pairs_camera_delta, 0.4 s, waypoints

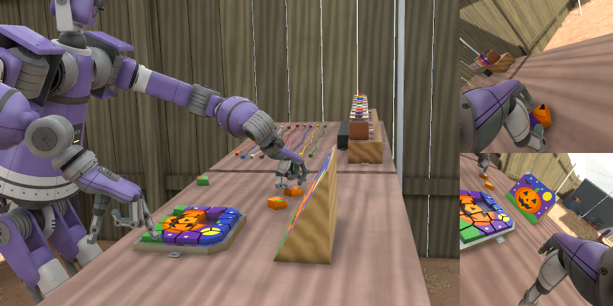R -193 151 889, 6 98 20, 100 -7 4, 70, tips 15 -12 123, 15 102 125, 7 44 74, -10 40 66. L 183 103 1418, 5 98 20, -80 16 -57, 27, tips 16 -18 106, 16 -76 107, 6 -43 74, -10 -40 66. Base. Camera 1252, -6 -98 -20

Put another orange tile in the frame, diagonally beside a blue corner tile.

R: position x=+0 y=+0 z=+0 grip=+1 thumb thumb_x=+0 thumb_y=+0 thumb_z=+0 index index_x=+0 index_y=+3 index_z=-1 middle middle_x=+0 middle_y=+0 middle_z=+0 ring ring_x=+0 ring_y=+0 ring_z=+0 | L: position x=+1 y=+9 z=+1 rotation rx=+0.0 ry=+0.0 rz=-0.1 grip=-9 thumb thumb_x=+1 thumb_y=-8 thumb_z=+0 index index_x=+1 index_y=+8 index_z=+0 middle middle_x=+0 middle_y=+0 middle_z=+0 ring ring_x=+0 ring_y=+0 ring_z=+0 | base forward=+0 left=+0 turn_left=+0.0
